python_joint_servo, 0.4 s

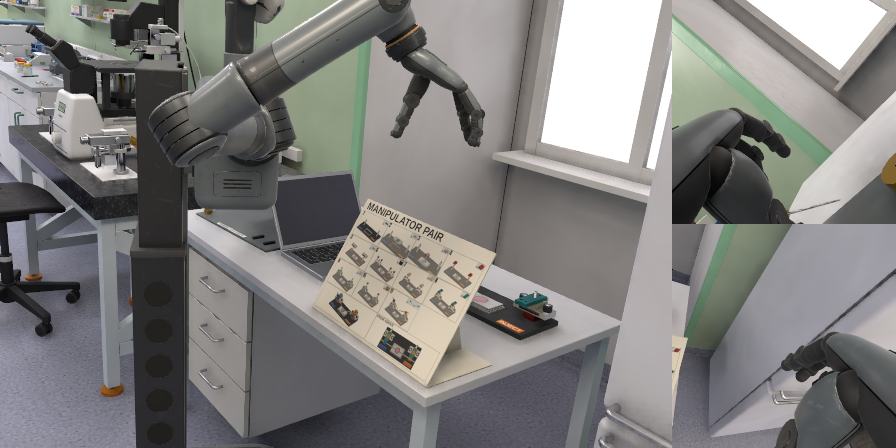R joints 109 142 -75 113 -73 88 -173, 339 -448 531, 0 0 -100, 98 -19 0, 96, tips 17 -13 122, 29 106 123, 6 107 125, -18 107 121. L joints -9 25 62 69 101 -24 -95, 314 824 55, 46 59 -67, -61 -34 -72, 46, tips 17 -5 124, 28 -91 125, 6 -44 75, -13 -40 66. Torso joints 681. Base. Camera -29 -1469 715, 20 93 -31, 98 -19 7
right.servo_j([1.904, 2.477, -1.316, 1.964, -1.282, 1.534, -3.011])
right.gripper.move(0.096)
right.move_thumb(0.017, -0.013, 0.122)
right.move_index(0.029, 0.106, 0.123)
right.move_middle(0.006, 0.107, 0.125)
right.move_ring(-0.018, 0.107, 0.121)
left.servo_j([-0.160, 0.442, 1.083, 1.197, 1.761, -0.427, -1.654])
left.gripper.move(0.046)
left.move_thumb(0.017, -0.005, 0.124)
left.move_index(0.028, -0.091, 0.125)
left.move_middle(0.006, -0.044, 0.075)
left.move_ring(-0.013, -0.040, 0.066)
torso.move(0.681)
base.move(0.000, 0.000, 0.000)

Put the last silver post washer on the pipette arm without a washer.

right.servo_j([1.904, 2.476, -1.315, 1.964, -1.282, 1.535, -3.010])
right.move_index(0.029, 0.106, 0.124)
left.servo_j([-0.241, 0.365, 1.095, 1.315, 1.763, -0.439, -1.619])
left.gripper.move(0.051)
left.move_thumb(0.017, 0.001, 0.124)
left.move_index(0.028, -0.090, 0.125)
left.move_middle(0.006, -0.044, 0.074)
left.move_ring(-0.013, -0.040, 0.067)
